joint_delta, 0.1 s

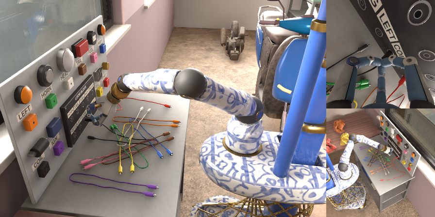R joints -46 56 -71 100 96 44 -4, 694 -3 69, 64 0 -77, 37 -88 31, 0, tips 0 -6 133, 6 5 131, -7 7 134. Torso joints 422. Base. Camera 264 972 742, 11 -85 -51, -99 -13 1

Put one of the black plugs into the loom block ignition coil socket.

R500499500502502499498500t500509492i491493492m513490488
